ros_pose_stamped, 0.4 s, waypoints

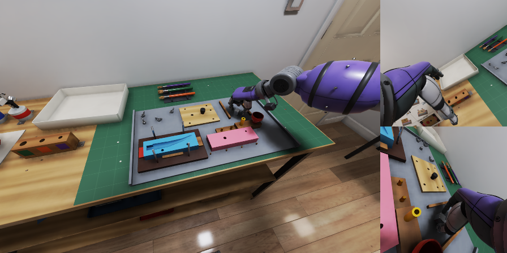R 565 -330 34, 16 -14 -98, 78 63 4, 17, tips 15 24 124, 15 69 125, 6 43 75, -10 40 66. L 477 353 328, 0 0 -100, -100 0 0, 96, tips 15 12 123, 21 -106 124, 4 -106 125, -13 -107 122. Base. Head -14 48. Camera 176 -19 428, 65 -16 -74, -24 -97 0
right_pose: {position: {x: 0.5647, y: -0.3297, z: 0.0336}, orientation: {x: 0.429, y: 0.897, z: -0.028, w: 0.103}}
right_gripper: {position: 0.0170}
right_thumb: {thumb_x: 0.0147, thumb_y: 0.0242, thumb_z: 0.1243}
right_index: {index_x: 0.0154, index_y: 0.0692, index_z: 0.1251}
right_middle: {middle_x: 0.0061, middle_y: 0.0432, middle_z: 0.0745}
right_ring: {ring_x: -0.0100, ring_y: 0.0400, ring_z: 0.0661}
left_pose: {position: {x: 0.4770, y: 0.3528, z: 0.3277}, orientation: {x: 0.707, y: -0.707, z: 0.000, w: 0.000}}
left_gripper: {position: 0.0960}
left_thumb: {thumb_x: 0.0151, thumb_y: 0.0120, thumb_z: 0.1231}
left_index: {index_x: 0.0211, index_y: -0.1057, index_z: 0.1242}
left_middle: {middle_x: 0.0040, middle_y: -0.1062, middle_z: 0.1253}
left_ring: {ring_x: -0.0125, ring_y: -0.1069, ring_z: 0.1215}
base: {forward: 0.0000, left: 0.0000, turn_left: 0.000}
head: {pan: -0.244, tilt: 0.837}

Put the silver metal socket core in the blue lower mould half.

right_pose: {position: {x: 0.5647, y: -0.3297, z: 0.0337}, orientation: {x: 0.429, y: 0.897, z: -0.027, w: 0.103}}
right_gripper: {position: 0.0079}
right_thumb: {thumb_x: 0.0148, thumb_y: 0.0313, thumb_z: 0.1243}
right_index: {index_x: 0.0148, index_y: 0.0632, index_z: 0.1252}
right_middle: {middle_x: 0.0061, middle_y: 0.0432, middle_z: 0.0746}
right_ring: {ring_x: -0.0100, ring_y: 0.0400, ring_z: 0.0662}
left_pose: {position: {x: 0.4771, y: 0.3528, z: 0.3277}, orientation: {x: 0.707, y: -0.707, z: 0.000, w: 0.000}}
